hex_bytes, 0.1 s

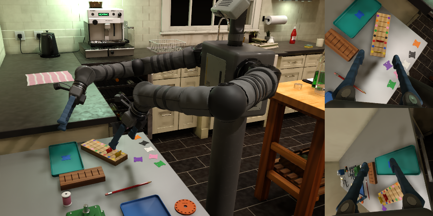R -402 502 1072, -24 64 -73, -28 67 69, 70. L -145 533 1000, -40 86 30, 60 0 80, 92. Camera 1493, 1 37 93, 100 -2 0

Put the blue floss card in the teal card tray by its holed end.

done
